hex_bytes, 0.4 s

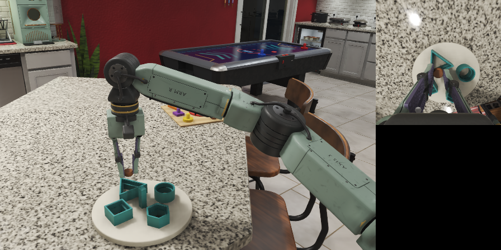R -140 413 712, 0 100 0, 97 0 25, 21. Base. Camera 514, 1 38 92, 100 -2 0

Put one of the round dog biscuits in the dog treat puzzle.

8378008A9800800800D88800800800
